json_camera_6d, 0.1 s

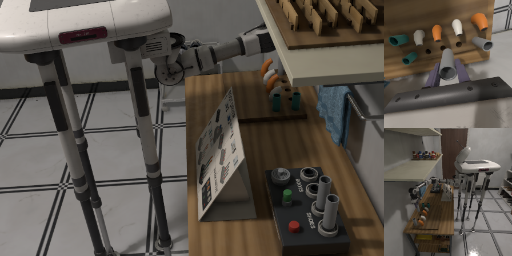R 428 -356 1941, 7 81 58, -3 -58 81, 34. Base. Camera 1091, -7 -81 -58
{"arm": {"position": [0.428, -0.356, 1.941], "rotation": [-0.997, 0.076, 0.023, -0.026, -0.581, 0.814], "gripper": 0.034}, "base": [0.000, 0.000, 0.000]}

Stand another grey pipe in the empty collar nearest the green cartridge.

{"arm": {"position": [0.422, -0.331, 1.892], "rotation": [-0.997, 0.070, 0.020, -0.025, -0.579, 0.815], "gripper": 0.024}, "base": [0.000, 0.000, 0.000]}
